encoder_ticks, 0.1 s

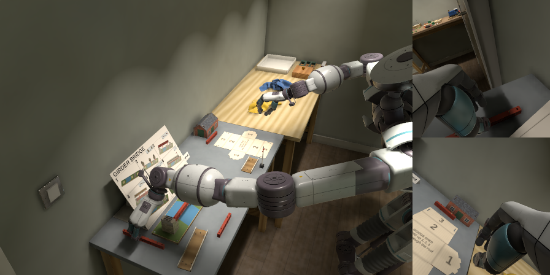R joints 101 95 -90 130 28 -51 66, 610 -500 1022, 30 -16 -94, 94 -12 32, 14, tips 21 41 153, 30 75 154, 5 75 154. L joints 109 30 -102 48 59 -72 113, 1007 412 926, 24 -10 -97, -17 -98 6, 22, tips 21 -37 153, 30 -79 155, 6 -79 155. Torso joints 475. Camera 504 1187 1939, 22 -81 -55, -97 -25 -2
3198,3130,1022,3522,2372,1473,2799,14,21,41,153,30,75,154,5,75,154,3287,2392,892,2597,2721,1226,3339,22,21,-37,153,30,-79,155,6,-79,155,475

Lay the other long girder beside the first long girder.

3198,3129,1022,3522,2372,1473,2800,14,21,41,153,30,75,154,5,75,154,3280,2387,894,2589,2716,1234,3341,22,21,-37,153,30,-79,155,6,-79,155,475
